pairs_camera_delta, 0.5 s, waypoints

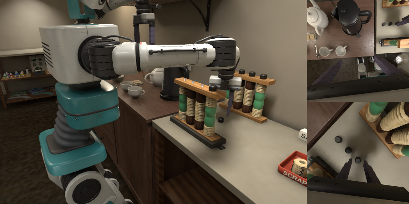R 313 48 933, 2 93 37, 93 11 -34, 46. L -45 -272 1037, 2 93 37, 56 29 -78, 128. Base. Camera 443, -2 -93 -37

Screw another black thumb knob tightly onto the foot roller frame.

R: position x=+2 y=+28 z=+12 rotation rx=+0.0 ry=+0.0 rz=+0.0 | L: position x=+0 y=+0 z=+0 | base forward=+0 left=+0 turn_left=+0.0
